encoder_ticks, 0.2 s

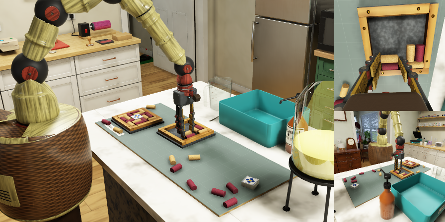R joints 41 28 36 83 0 33 -109, 477 -386 60, 0 0 -100, 93 -37 0, 44. Torso joints 385. Base. Camera -879 -1191 832, 76 51 -40, 54 -84 -5
2513,2368,2455,2992,2046,2422,809,44,385,0,0,2048

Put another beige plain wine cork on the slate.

2513,2372,2457,2990,2046,2418,809,40,385,0,0,2048
